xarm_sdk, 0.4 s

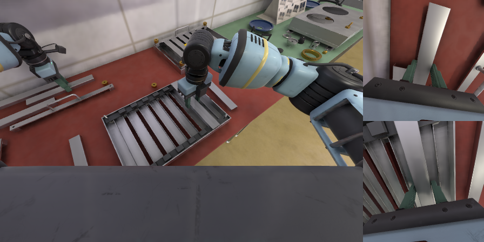R 500 -45 34, 1 0 -100, 58 -81 1, 40. L 610 531 14, 0 0 -100, -81 -59 0, 36. Base. Head 0 60. Camera 189 0 420, 50 0 -87, 0 -100 0
right.set_servo_cartesian([499.7, -45.2, 34.2, 179.7, -0.2, 35.5])
right.set_gripper_position(307)
left.set_servo_cartesian([609.8, 530.9, 14.4, -179.9, 0.0, -53.9])
left.set_gripper_position(276)
base.move(0.0, 0.0, 0.0)
head.move(0.0, 60.0)

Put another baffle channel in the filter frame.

right.set_servo_cartesian([500.7, -46.2, 50.2, 179.7, -0.2, 35.5])
left.set_servo_cartesian([608.6, 529.9, 28.3, -172.4, 0.1, -53.9])
left.set_gripper_position(209)
base.move(0.1, 0.0, 0.0)
head.move(-0.1, 60.0)
